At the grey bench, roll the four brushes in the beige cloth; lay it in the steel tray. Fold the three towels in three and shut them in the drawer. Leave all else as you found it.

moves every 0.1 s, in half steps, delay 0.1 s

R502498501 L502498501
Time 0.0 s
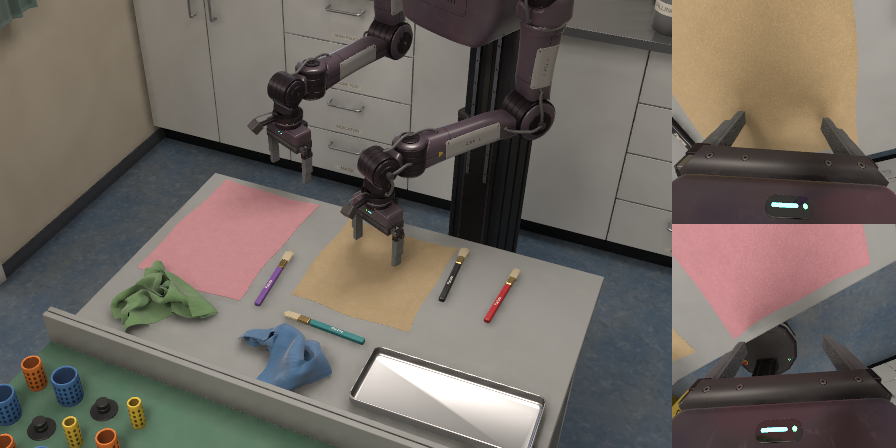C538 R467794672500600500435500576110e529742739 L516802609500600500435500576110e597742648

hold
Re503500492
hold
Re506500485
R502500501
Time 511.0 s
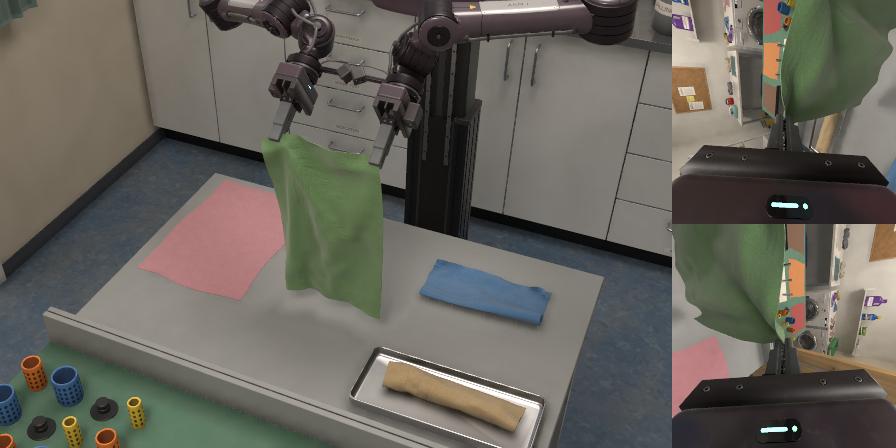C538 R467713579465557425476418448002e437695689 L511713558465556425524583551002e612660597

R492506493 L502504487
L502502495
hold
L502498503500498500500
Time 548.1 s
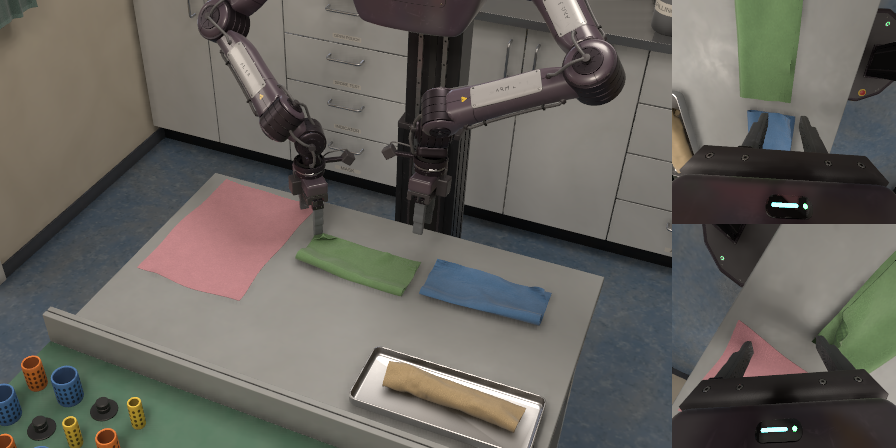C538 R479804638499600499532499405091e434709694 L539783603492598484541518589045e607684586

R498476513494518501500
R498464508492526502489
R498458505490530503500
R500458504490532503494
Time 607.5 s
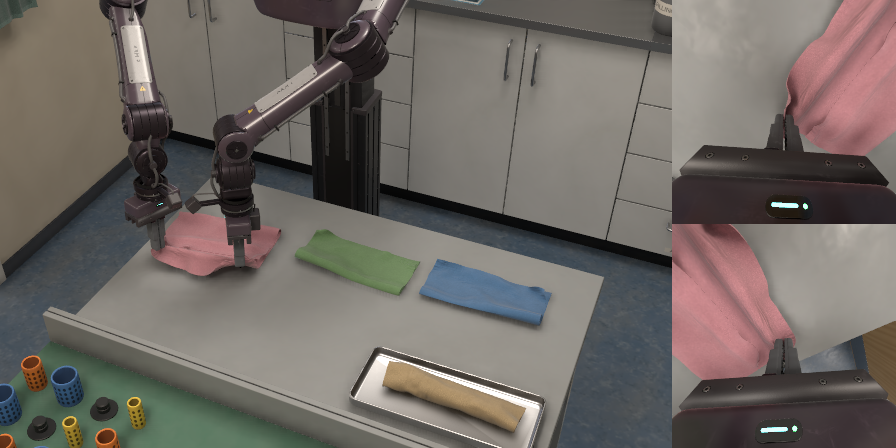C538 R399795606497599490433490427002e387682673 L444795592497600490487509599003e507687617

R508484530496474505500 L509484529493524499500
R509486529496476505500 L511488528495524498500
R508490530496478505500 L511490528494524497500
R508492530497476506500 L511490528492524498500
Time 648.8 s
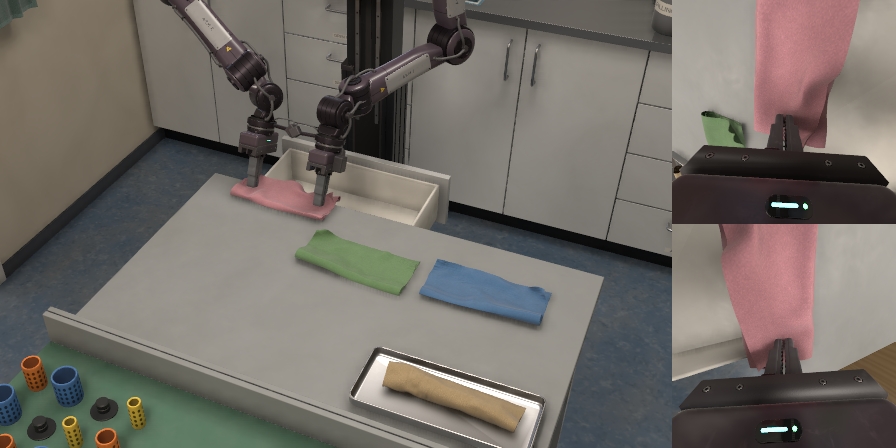C538 R444805672481590461462457418003e400703738 L483805653481590461538544581002e565740728

L508516507
hold
hold
hold
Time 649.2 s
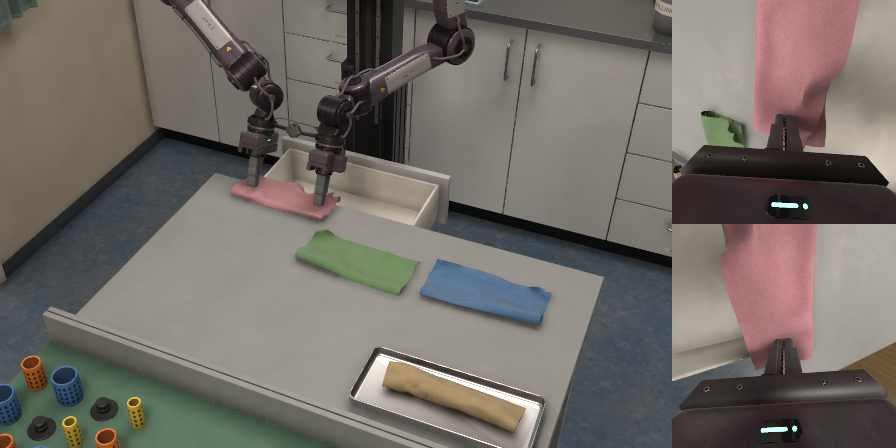C538 R444805673481590461462457418003e400703738 L484805653481590461538544581002e565740728

hold
hold
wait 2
L506490506500500500506
L510480513497498499511
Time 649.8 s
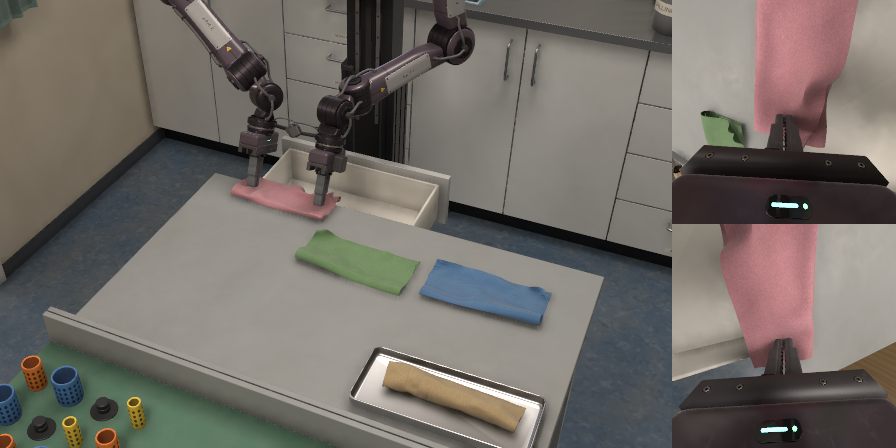C538 R444805673482590461462457418003e400703738 L484805653481590461538544581003e565740728

L510482513492498502500
L511490519489500504517
L513494527486500508500
L516498532484500509508
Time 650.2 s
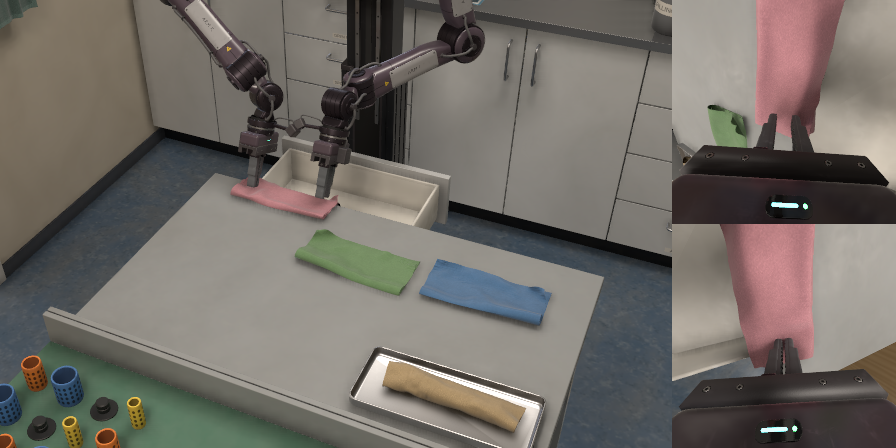C538 R444805673481590461462457418003e400703738 L486801657479587455537550579021e570739729

L519502538482500508500
L520502539482500508509
L518502536482500508500
L515506531482500508514
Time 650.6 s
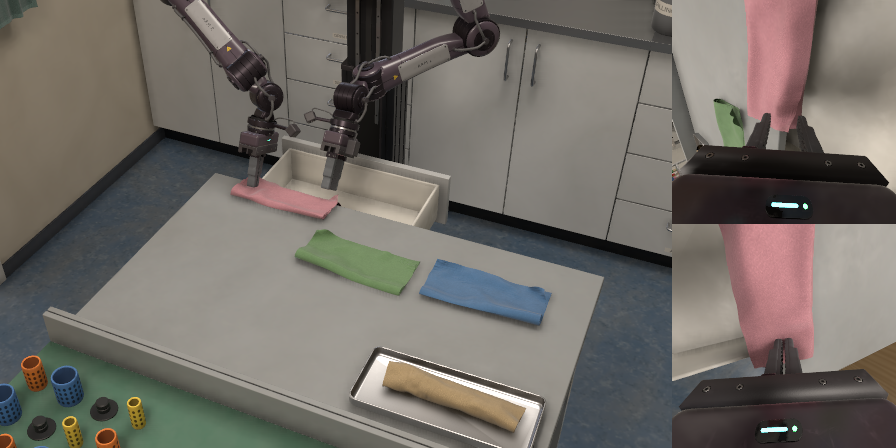C538 R444805673481590461462457418003e400703738 L490802665474579444533562571038e580736732

L512518525482500508500
L509528520483500507516
L506532515485500506500
L501528506490500506519
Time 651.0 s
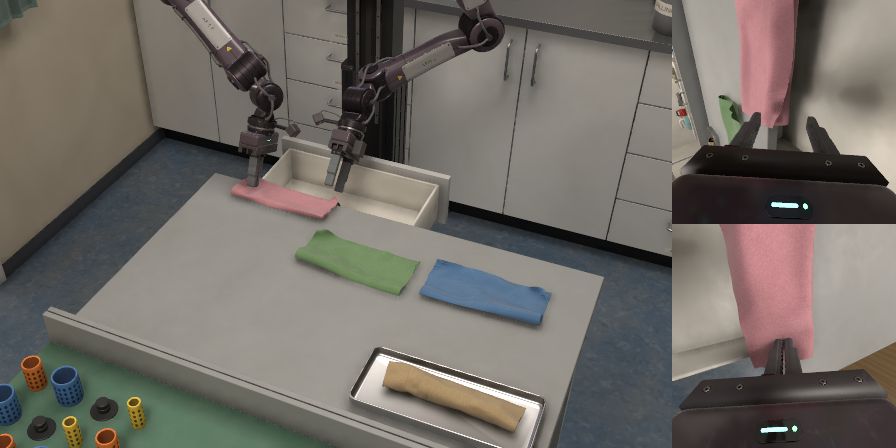C538 R444805673481590461462457418003e400703738 L492806670470569434529572562067e583735735

L493524488495500503500
L487518473
L490508478
L496502493500500500500
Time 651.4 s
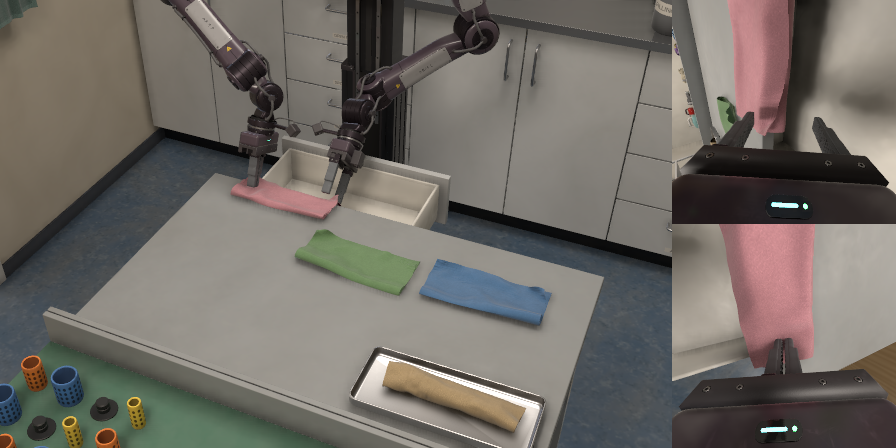C538 R444805673481590461462457418003e400703738 L491811666469566431528575560085e580736735

hold
hold
hold
hold
L500502500
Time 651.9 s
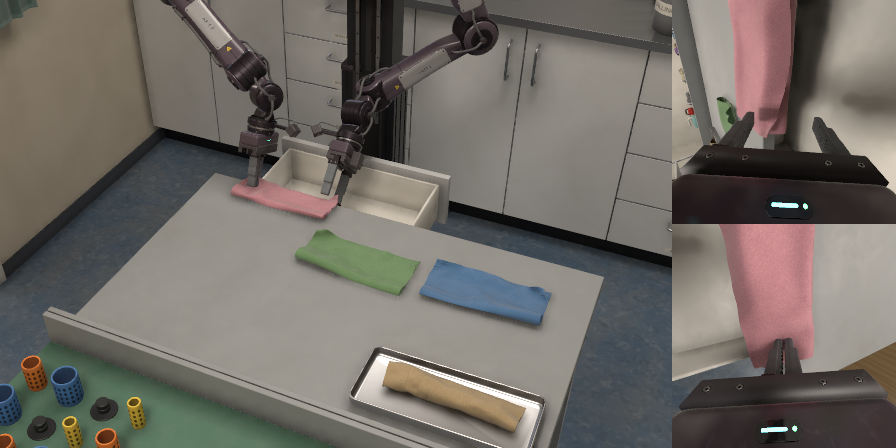C538 R444805673481590461462457418003e400703738 L490811666469566431528575560085e579736734

hold
hold
hold
L492498490498500501509
L488496482498500501518
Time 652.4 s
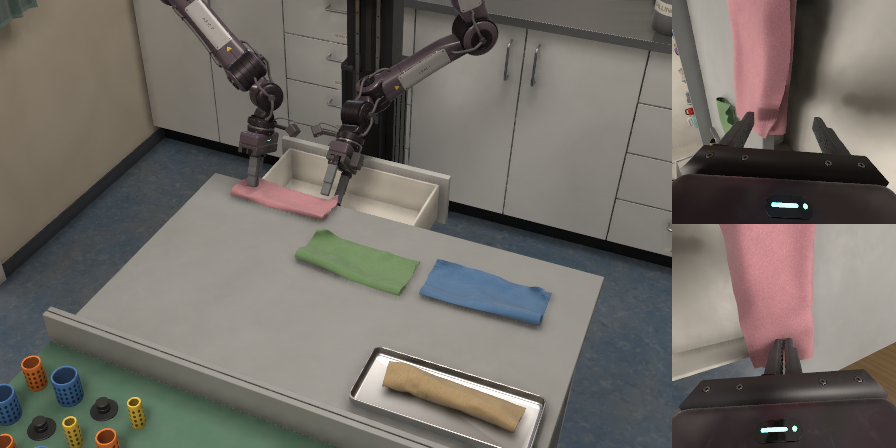C538 R444805673481590461462457418003e400703738 L490811666469566431528575560085e579736734

L487496477498500501500
L487496477498502501515
L487496477
L489498476
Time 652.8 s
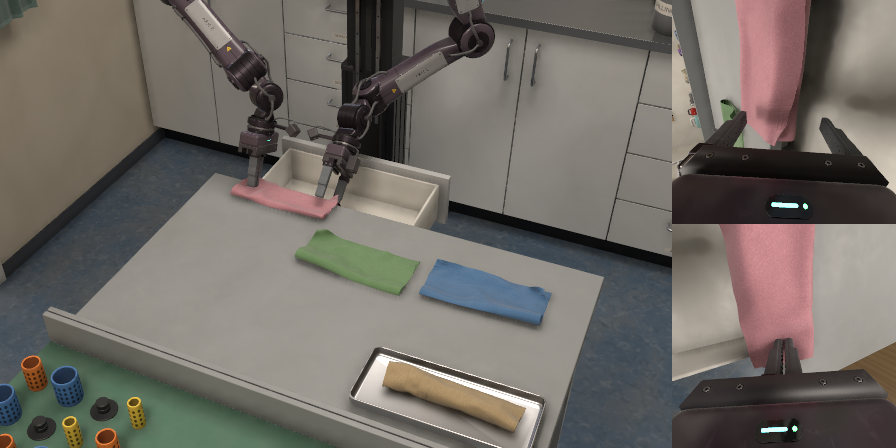C538 R444805673481590461462457418003e400703738 L488810662468565431527576559106e577737732

L489498476
L490500478
L489500476
L489500476
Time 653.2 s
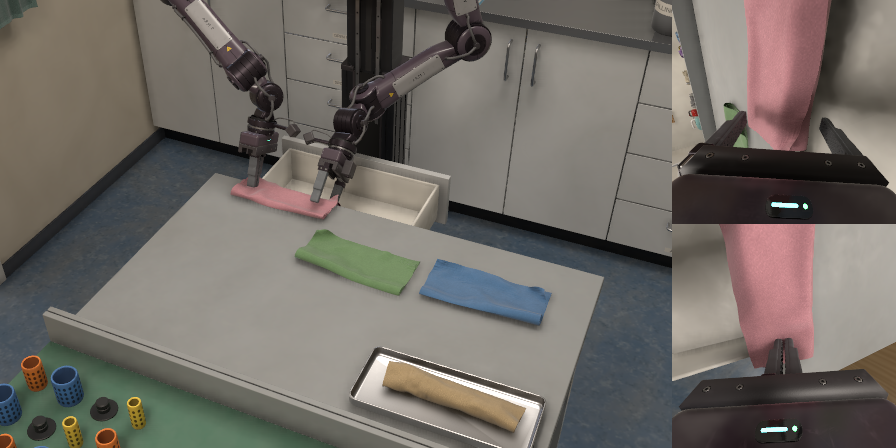C538 R444805673481590461462457418003e400703738 L485810656467564431528577558106e574738729

L487500477
L490498478
L495498487
L498498497
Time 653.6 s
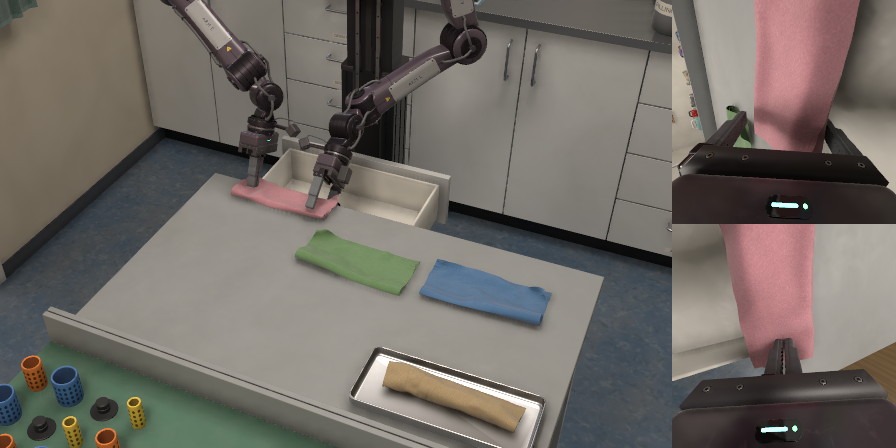C538 R444805673481590461462457418003e400703738 L482810651468564431528576558106e571738726

hold
hold
L503498505498498501497
L506496510498498501492
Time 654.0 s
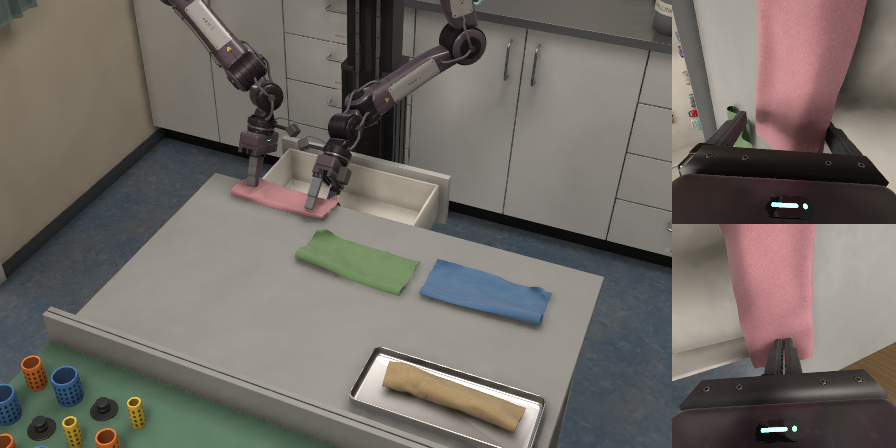C538 R444805673481590461462457418003e400703738 L482810650468564431527577558106e571739726

L505494513
L506494510500500500488
L506496510
L506496510500500500493
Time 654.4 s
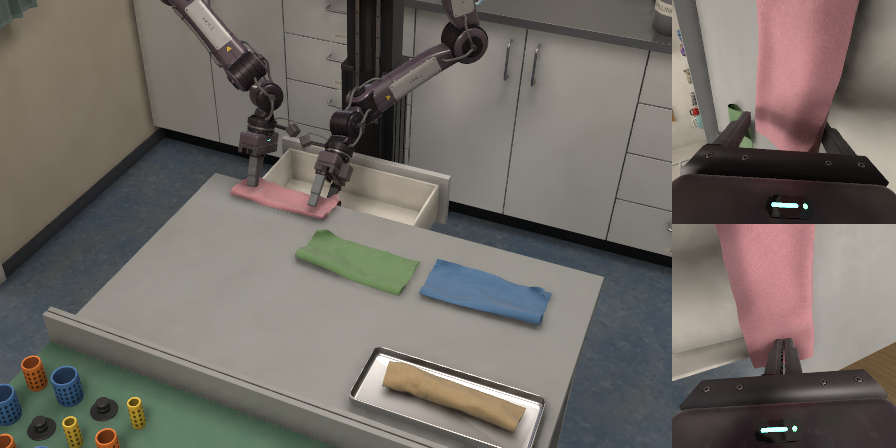C538 R444805673481590461462457418003e400703738 L483809652468564430527577558094e572738727

L505494513
L505494513500500500493
L506494510
L506494510500500500492
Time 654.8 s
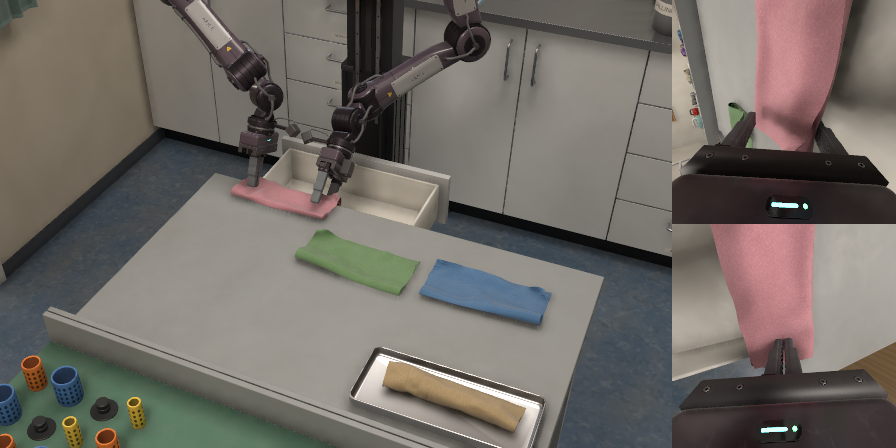C538 R444805673481590461462457418003e400703738 L484808655468564430527577558080e574738729

L506494510
L505492509500500500491
L504490507
L503492510500500500491
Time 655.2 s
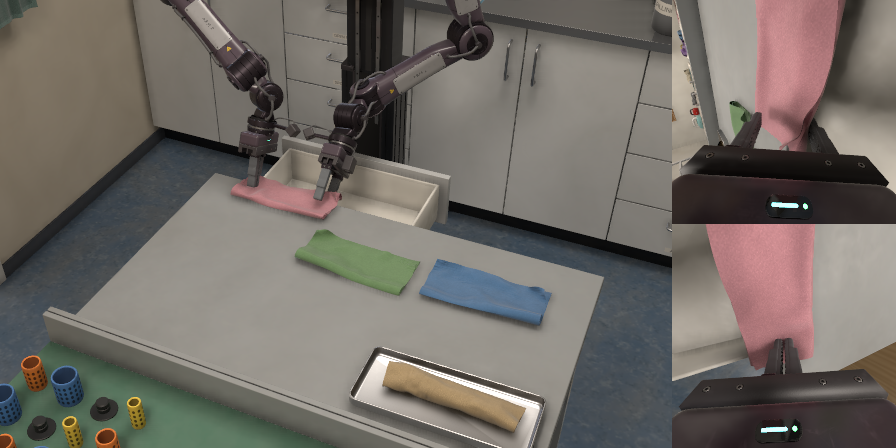C538 R444805673481590461462457418003e400703738 L486806657468564430527577558063e576737730

L502492508
L503492505500500500492
L504492503
L501492502500500500491
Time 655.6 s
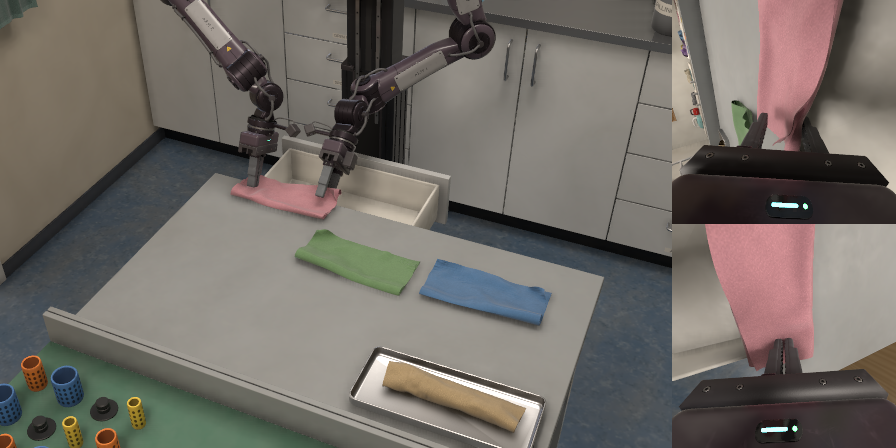C538 R444805673481590461462457418003e400703738 L486805658468564430527577558046e577737730

L501492502
L501492502
hold
L500498500
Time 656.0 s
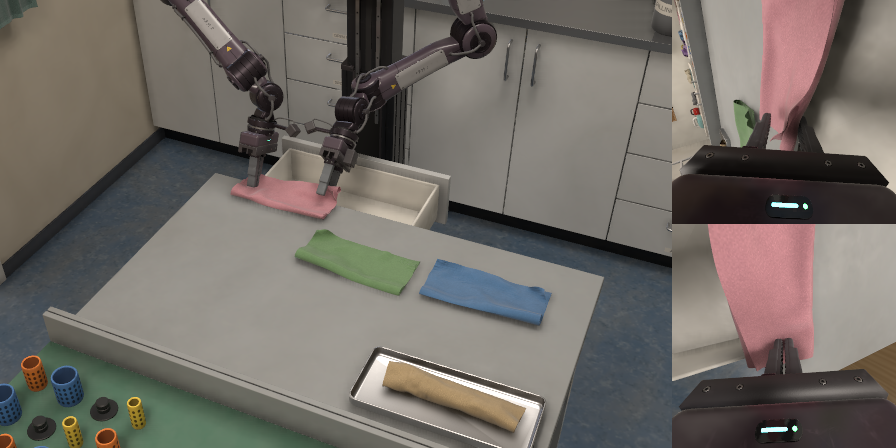C538 R444805673481590461462457418003e400703738 L486803658468564430527577558037e578737731

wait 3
L500498500500500500493
hold
hold
L501500502
L501502502500500500492
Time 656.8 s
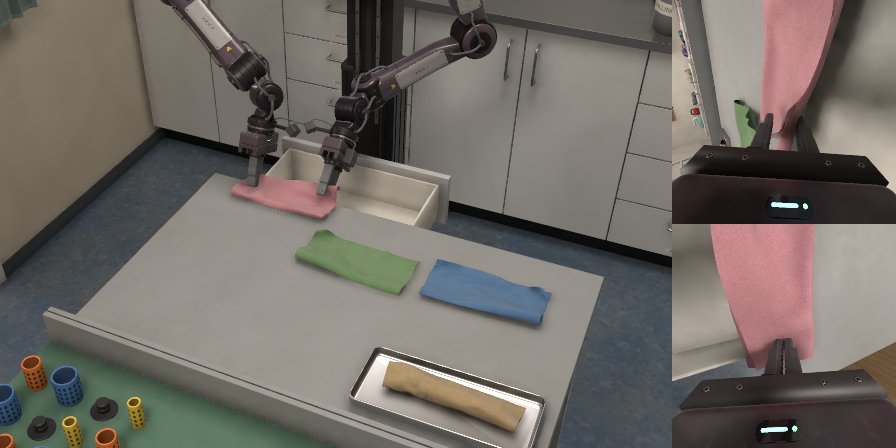C538 R444805673481590461462457418003e400703738 L486803658468564430527577558030e578737730

L502504503
L501504506500500500490
L501504506500500500490
L502504503498500501496
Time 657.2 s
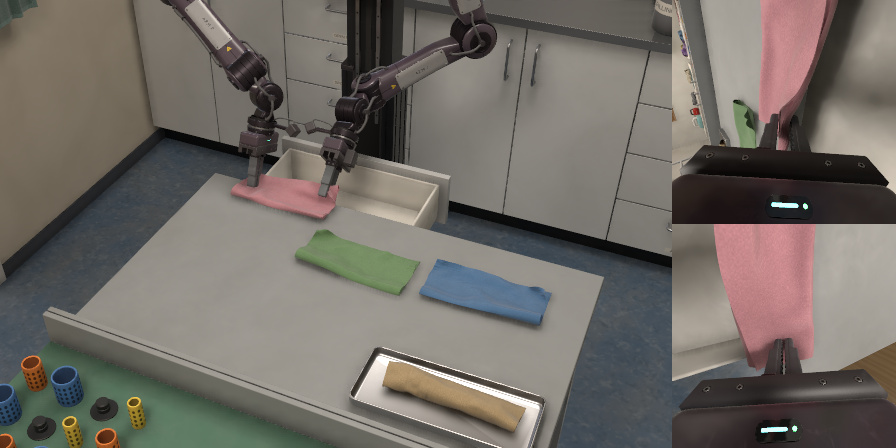C538 R444805673481590461462457418003e400703738 L486804659468564431527577558013e578737731

L502504503
L503504505500500500494
L503504505500500500495
L503504505
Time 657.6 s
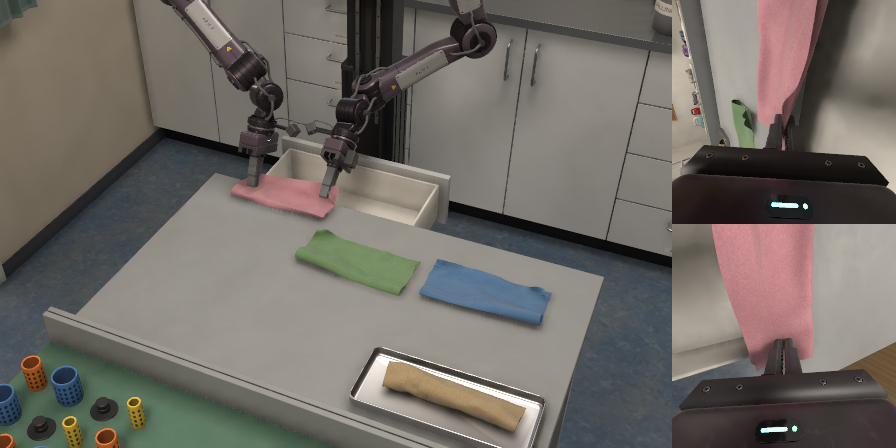C538 R444805673481590461462457418003e400703738 L487805659467564430527577558005e578737731

L503504505
L503504505
L502504503502500499490
hold
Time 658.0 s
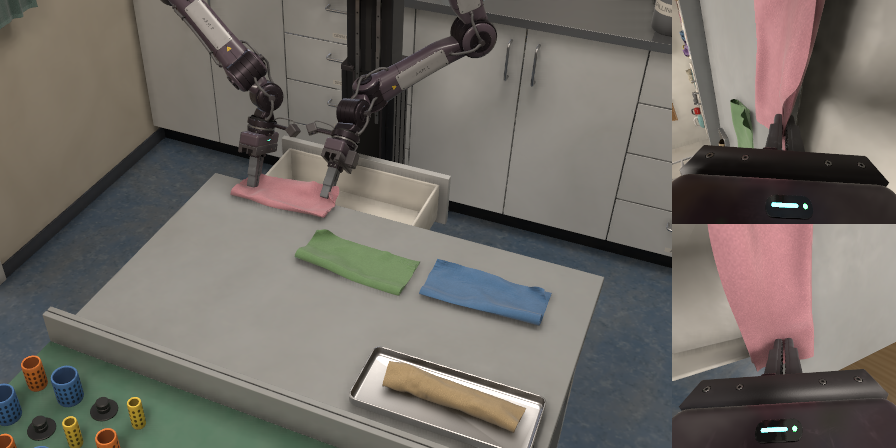C538 R444805673481590461462457418003e400703738 L487805660467563430526577558005e578737732

hold
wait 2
R501486506500500500505
R502474512497500502508
R504476511490500503500
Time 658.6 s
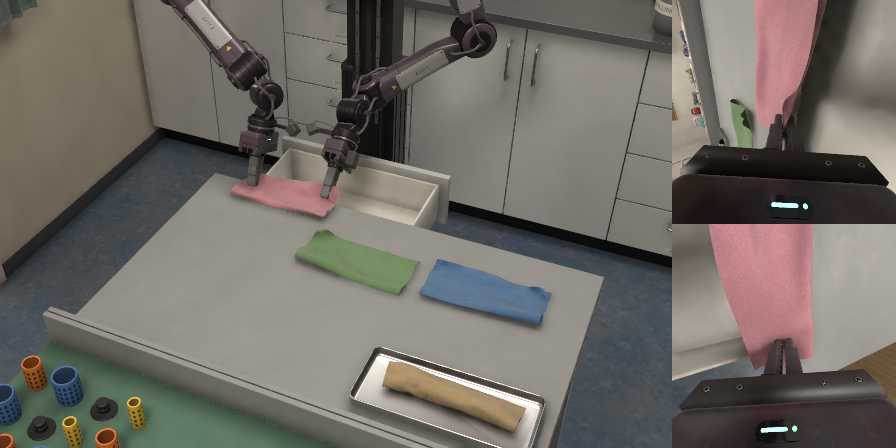C538 R444804673481590461462457418005e399703739 L487805660467563430526577558004e578737731

R508486518489500504515
R512492525485500506500
R516496532483500507508
R519498538483500510500
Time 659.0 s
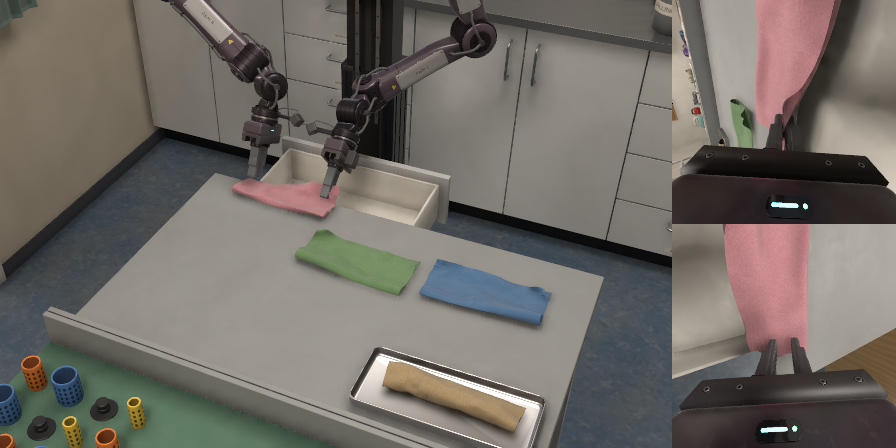C538 R445800677479586454464449422020e397702741 L487805660468563430527577558004e578737732

R520498539483500510509
R519500538482500508500
R516504532482500508515
R513516527482500508500
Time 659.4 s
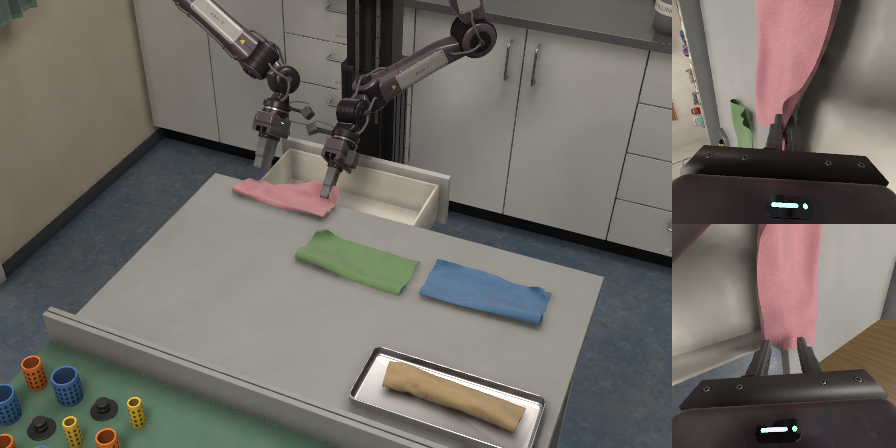C538 R449800685473577443467437430037e398699736 L487805660468563430527577558004e578737732

R509528520482500508521
R506526510486500508500
R504520503493500504500e526522493
R505518502494500501500e505538522
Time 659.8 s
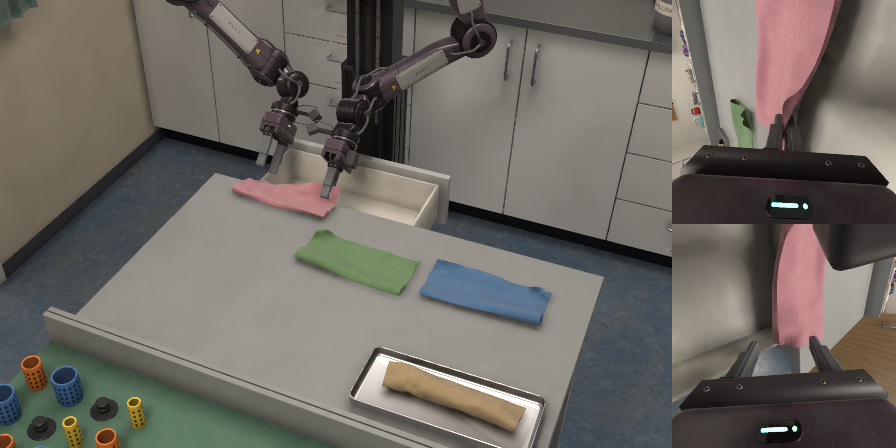C538 R451805689469568433472426439072e409700725 L487805660467563430526577558004e578737732

R494516494497500502524e495542537
R484512479e490526531
R484508475e491510517
R493506488e497504506
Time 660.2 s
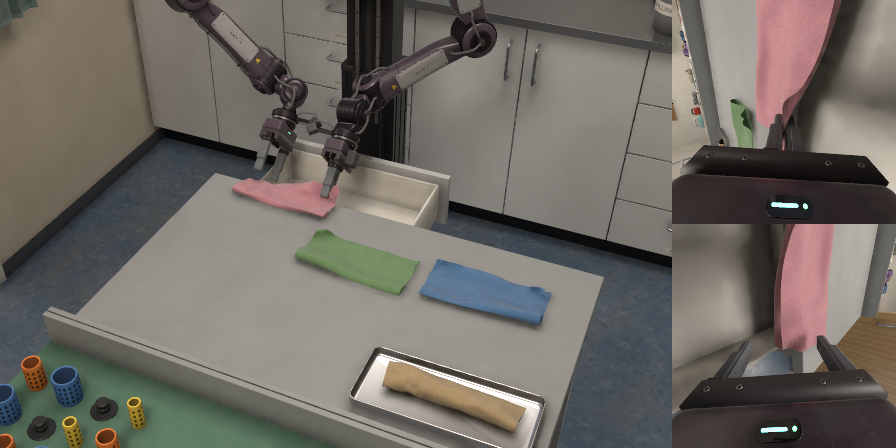C538 R450808687468566432472424441096e409706731 L487805660467563430527577558004e578737732

R501500497e501502502
R503498501e500502500
Re500502500
hold
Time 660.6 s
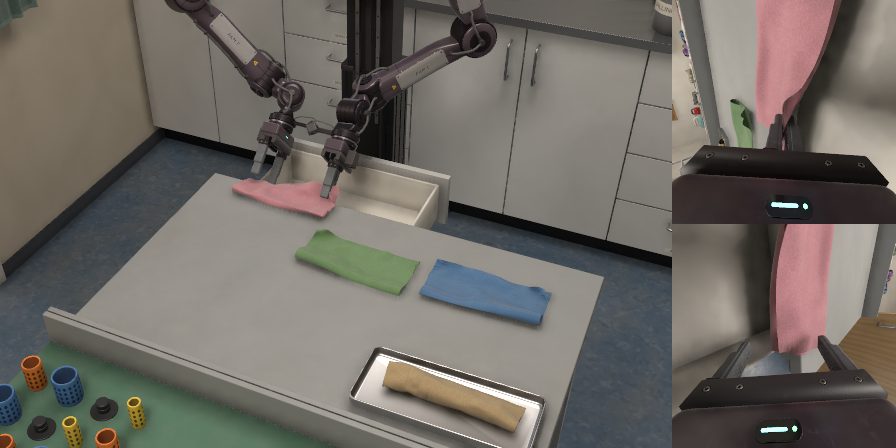C538 R449809685468566432472425441096e409707731 L487805660467564430526577558004e578737732

hold
hold
R498502492498500501506
R494506481498500501511
R491506475498500501500
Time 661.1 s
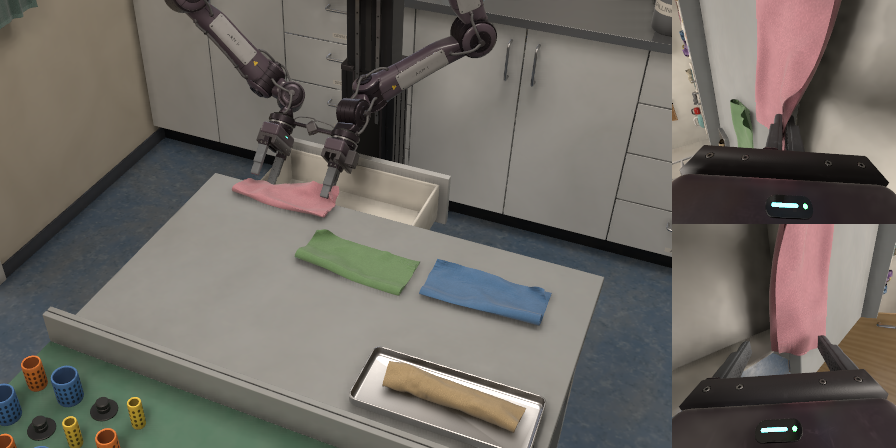C538 R449809684468565431473424441096e409707731 L487805660467563430527577558004e578737732

R489506476498500501511
R490504478
R490502478
R489500476
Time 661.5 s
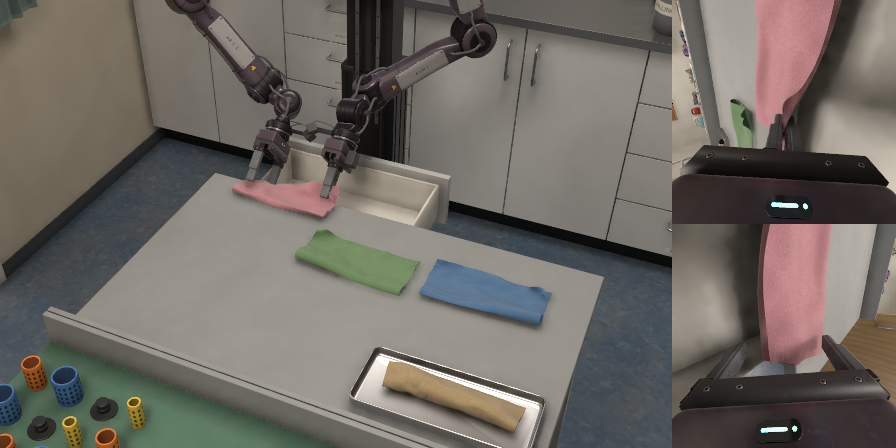C538 R447811679467564431473423442108e409708732 L487805660467564430527577558004e578737732

R489500476
R489500476
R488500479
R495498487
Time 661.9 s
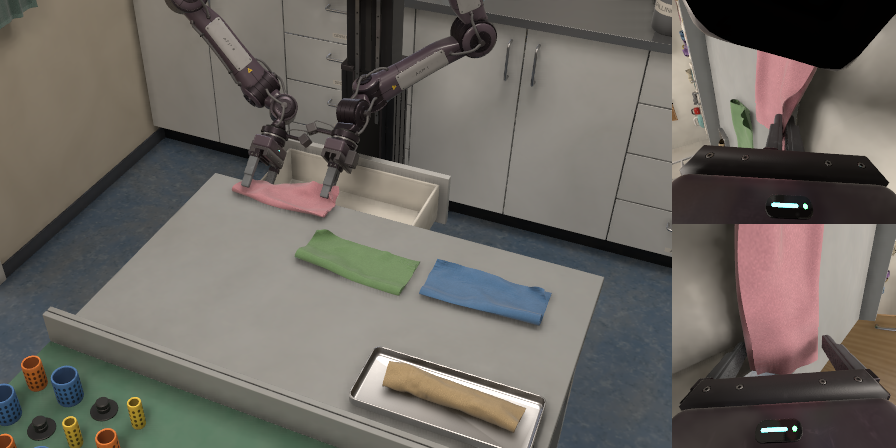C538 R444811673467564431473423442108e408708733 L487805660467564430527577558004e578737732

hold
hold
R501500502
R501500502497500499496
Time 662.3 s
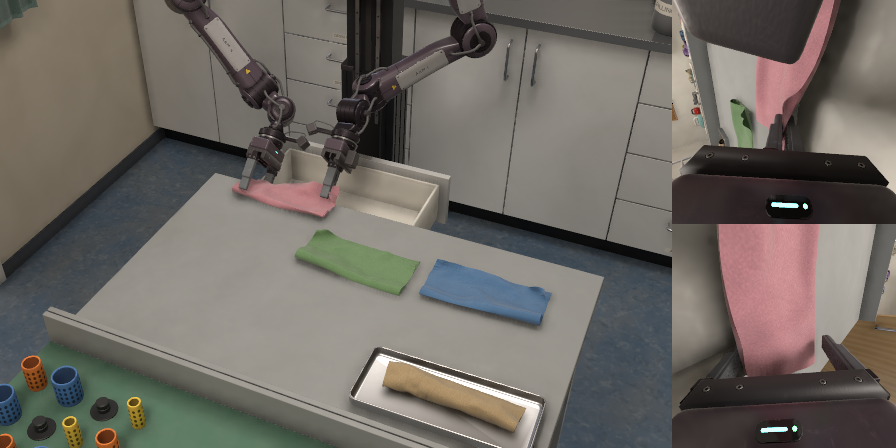C538 R443811671468564431473423442108e408708734 L487805660467564430527577558004e578737732

R503496505
R505492509500500500491
R506492510
R506492510500500500487
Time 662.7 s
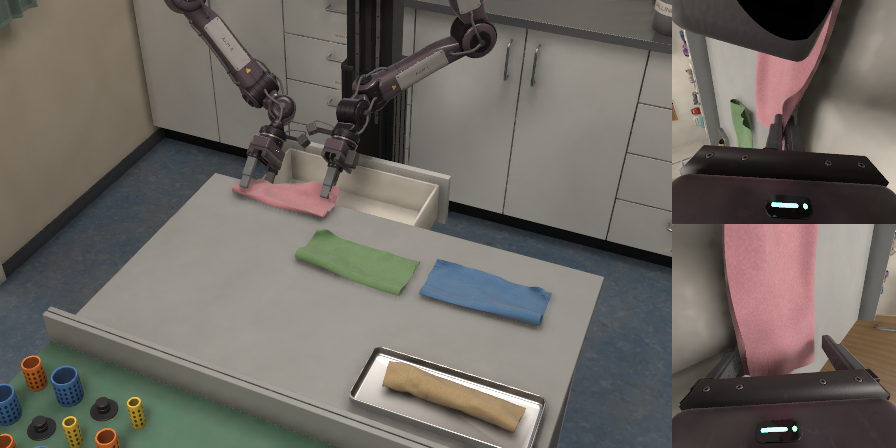C538 R444810672468564430473423442102e408708733 L487805660467563430527577558004e578737732

R506492510
R503492510500500500493
R506492510
R506492510500500500492
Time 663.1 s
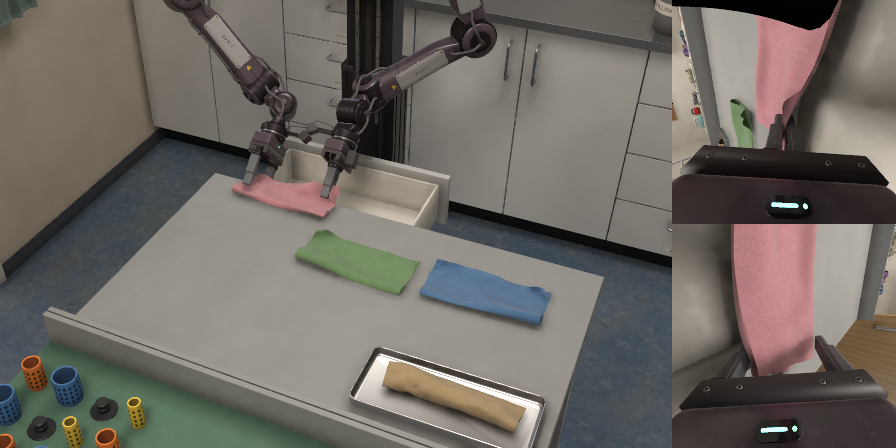C538 R445809674468564430473423442088e407707733 L487805660467563430527577558004e578737732

R506492510
R504492511500500500491
R504492511
R503492510498500501490
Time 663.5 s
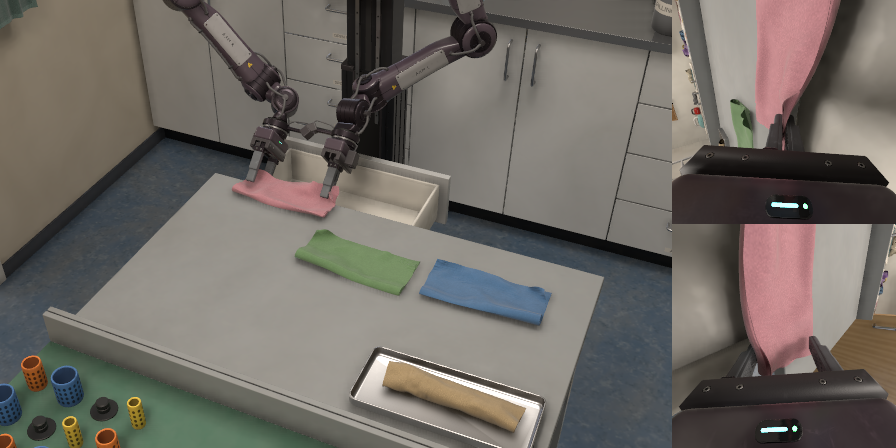C538 R446807677468564430473423442071e407706733 L487805660467563430527577558004e578737732

R505490509
R507490508500500500490
R504490507
R503490505500500500492
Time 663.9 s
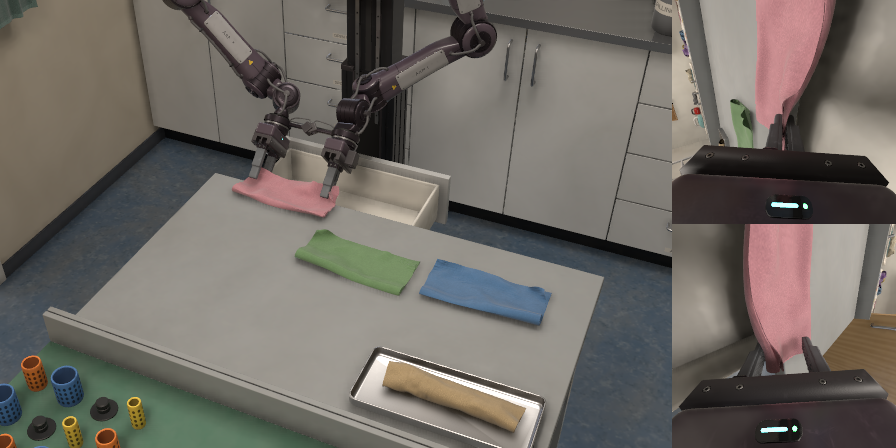C538 R446805678468564430473423442051e406705732 L487805660467563430527577558004e578737732

R502492503
R500492500500500500491
R499492498
R498492497
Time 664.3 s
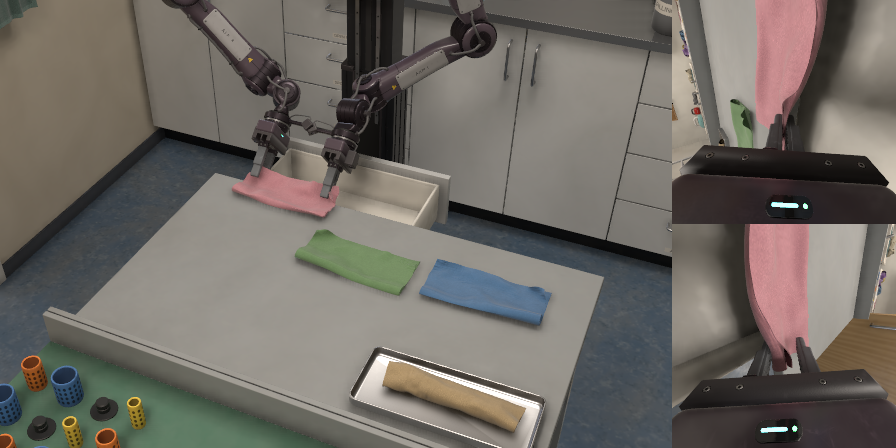C538 R447804678468564430473423442033e406704732 L487805660467563430527577558004e578737732

R499494498
hold
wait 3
R501502502
R500502500
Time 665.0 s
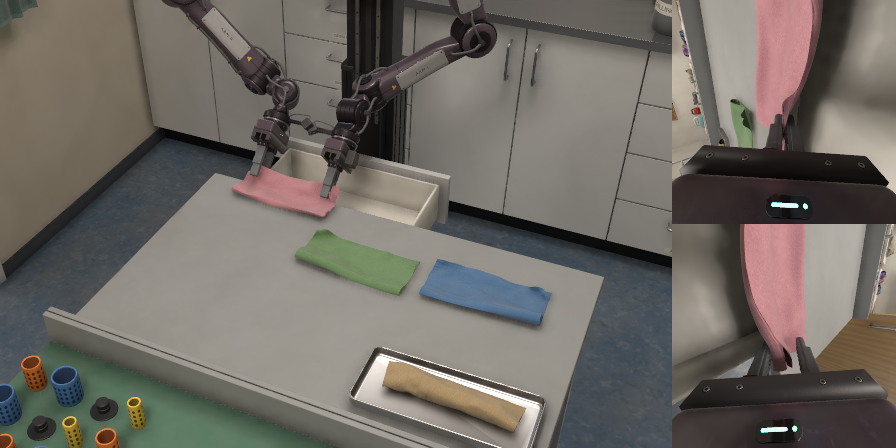C538 R446803678468564430473423442033e405703732 L487805660467564430527577558004e578737732

hold
hold
hold
R501500502500500500494
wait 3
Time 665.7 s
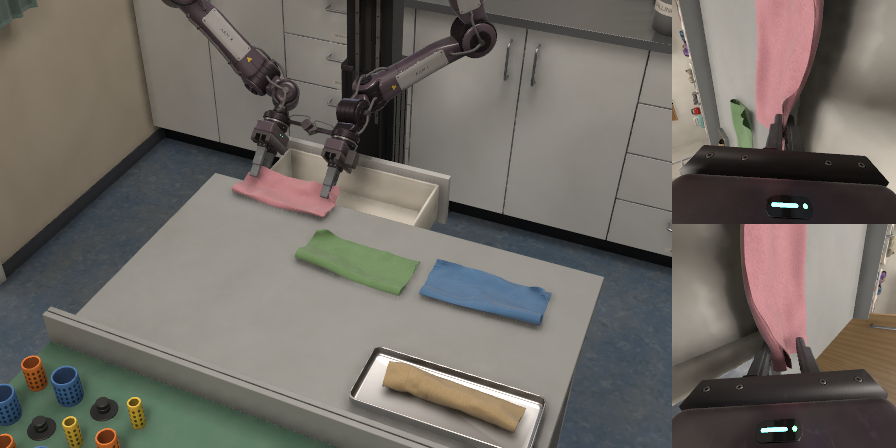C538 R446803678468564430473423442033e405704732 L487805660467564430527577558004e578737732

hold
hold
R501500502500500500493
R502500503
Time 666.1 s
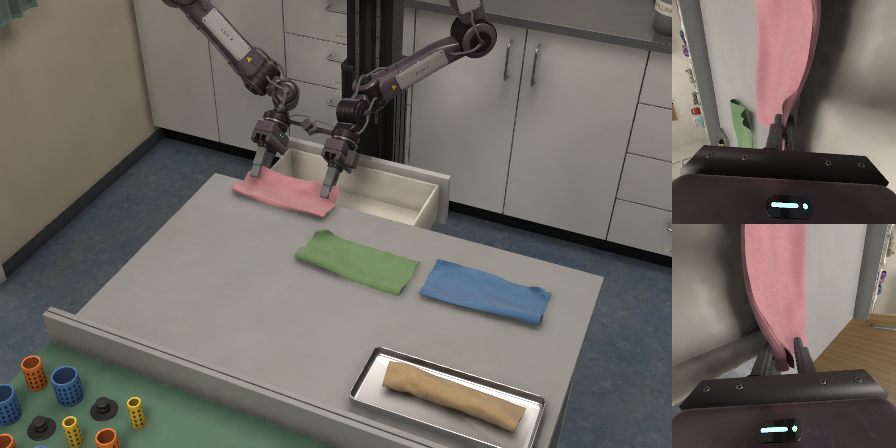C538 R446803678468564430473423442028e405704732 L487805660467564430527577558004e578737732

R502502503500500500490
R503504505500500500490
R503504505500500500497
R503504505
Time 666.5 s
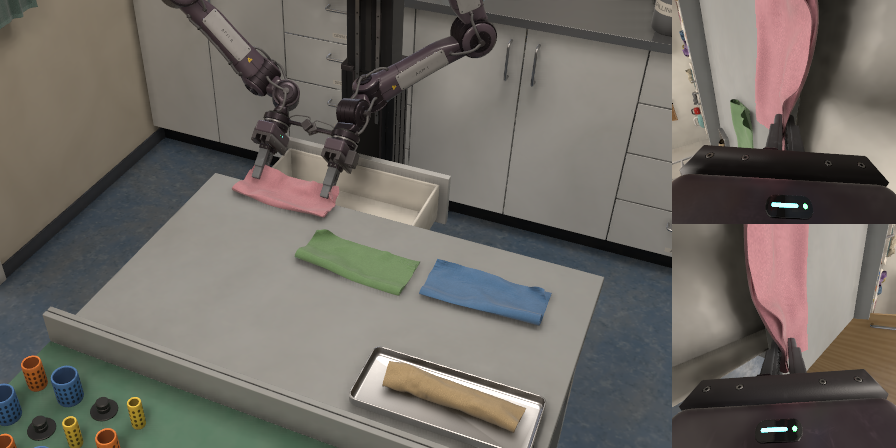C538 R446804678468564430472423442011e405704732 L487805660467564430527577558004e578737732

R502502503498500501495
R502502503
R503504505
R503506505
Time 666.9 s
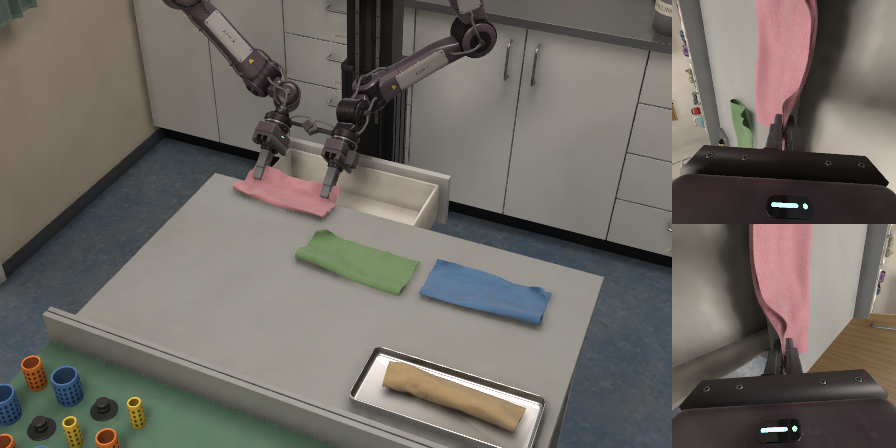C538 R447805679468563430473423443004e406704731 L487805660467563430527577558004e578737732

R503504505
hold
hold
hold
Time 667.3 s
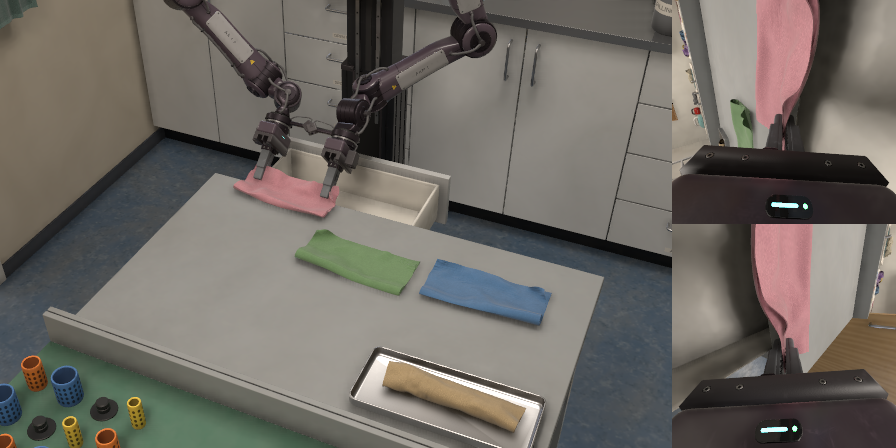C538 R447805679468563429473422443004e407705731 L487805660467563430527577558004e578737732

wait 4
R501486506511500496500 L503484505507500496500
R501468506519500494500 L504464507514500492500
R505458504518500492500 L507454508518500492500
R510454506517500490500 L509454509518500492500
